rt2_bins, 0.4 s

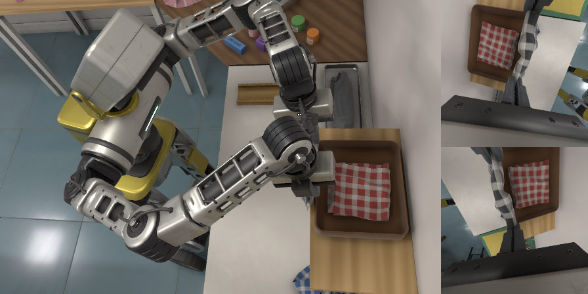R 542 -90 463, 21 3 -98, 95 24 21, 2. L 511 32 451, 25 -10 -96, -94 -24 -22, 3. Base. Camera 592 -376 1222, -30 38 -88, 92 34 -17

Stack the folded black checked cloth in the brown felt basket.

0 145 131 121 132 120 129 248 144 131 122 131 120 129 250 128 128 128
